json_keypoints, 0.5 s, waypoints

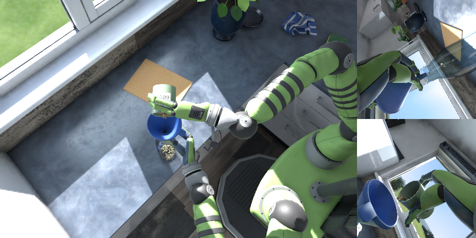R 603 303 429, 85 3 -53, 39 63 67, 81, tips 15 -10 144, 23 85 144, 6 88 144. L 573 353 281, 97 23 -2, -23 97 -1, 10, tips 14 -30 146, 23 -55 144, 6 -54 144. Camera 331 520 1138, 26 -27 -93, -71 -71 1
{"right": {"points": [500.8, 298.9, 492.1, 582.7, 271.3, 394.7, 622.5, 334.6, 462.9], "thumb": [14.9, -9.6, 144.2], "index": [22.7, 85.0, 143.7], "middle": [5.9, 88.1, 144.1]}, "left": {"points": [455.8, 325.6, 283.4, 569.3, 367.2, 280.9, 576.1, 338.2, 281.2], "thumb": [14.5, -29.6, 146.4], "index": [23.0, -54.7, 143.7], "middle": [5.9, -54.2, 144.0]}}

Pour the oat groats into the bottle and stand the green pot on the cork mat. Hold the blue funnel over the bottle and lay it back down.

{"right": {"points": [500.3, 299.4, 492.0, 585.5, 275.5, 400.1, 619.3, 330.1, 458.1], "thumb": [14.7, -2.7, 146.0], "index": [22.2, 77.6, 142.9], "middle": [6.0, 84.8, 143.0]}, "left": {"points": [455.2, 327.0, 283.4, 569.8, 363.9, 280.9, 574.3, 344.4, 281.1], "thumb": [15.8, -38.0, 146.6], "index": [21.3, -46.1, 140.3], "middle": [5.7, -48.8, 141.5]}}
